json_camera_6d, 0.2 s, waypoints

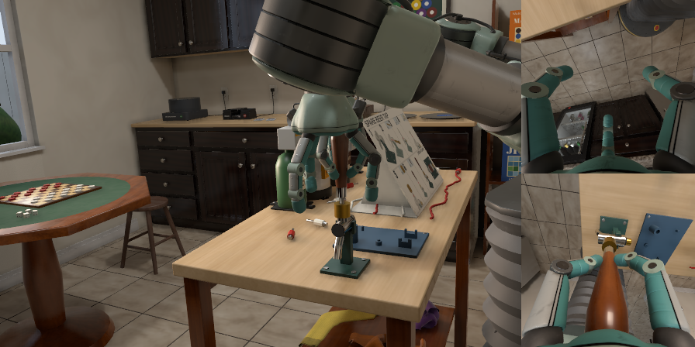R 158 -4 923, 9 98 18, 79 -18 59, 20, tips 0 -18 145, 16 9 145, -15 9 145. L 99 29 696, 7 98 21, 97 -1 -26, 110, tips 0 63 146, 55 -32 147, -55 -32 147. Base. Camera 411, -7 -97 -21
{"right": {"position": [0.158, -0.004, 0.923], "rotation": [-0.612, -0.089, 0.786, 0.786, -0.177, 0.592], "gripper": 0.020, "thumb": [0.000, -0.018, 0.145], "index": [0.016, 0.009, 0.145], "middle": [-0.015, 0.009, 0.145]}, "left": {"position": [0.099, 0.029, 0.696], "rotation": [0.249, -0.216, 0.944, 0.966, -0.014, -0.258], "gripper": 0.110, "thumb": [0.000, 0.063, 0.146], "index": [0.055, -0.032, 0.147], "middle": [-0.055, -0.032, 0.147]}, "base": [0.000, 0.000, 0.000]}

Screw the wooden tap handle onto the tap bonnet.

{"right": {"position": [0.159, -0.004, 0.923], "rotation": [-0.256, -0.158, 0.954, 0.963, -0.131, 0.237], "gripper": 0.005, "thumb": [0.001, -0.010, 0.142], "index": [0.000, 0.000, 0.135], "middle": [-0.005, 0.007, 0.141]}, "left": {"position": [0.099, 0.028, 0.696], "rotation": [0.250, -0.215, 0.944, 0.966, -0.012, -0.258], "gripper": 0.110, "thumb": [0.000, 0.063, 0.146], "index": [0.055, -0.032, 0.146], "middle": [-0.055, -0.031, 0.146]}, "base": [0.000, 0.000, 0.000]}
